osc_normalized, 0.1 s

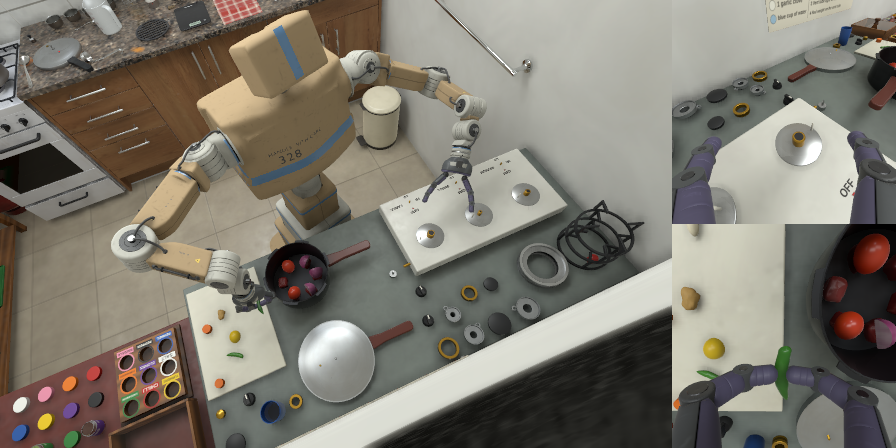R 342 -399 924, 1 0 -100, 28 96 1, 7, tips 0 -14 129, 0 10 130. L 472 271 985, 49 -69 -53, -82 -58 0, 126, tips 0 75 146, 0 -74 147. Base. Camera 757 -307 1970, -41 22 -88, 61 79 -8

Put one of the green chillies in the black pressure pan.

[-0.029, 0.143, 0.010, -0.005, -0.004, 0.072, 1.00, 0.000, 0.000, 0.000, 0.000, 0.000, 0.000, 0.002, 0.003, -0.002, 0.000, 0.000, 0.000, -1.00, 0.000, 0.000, 0.000, 0.000, 0.000, 0.000, 0.000, 0.000, 0.000]
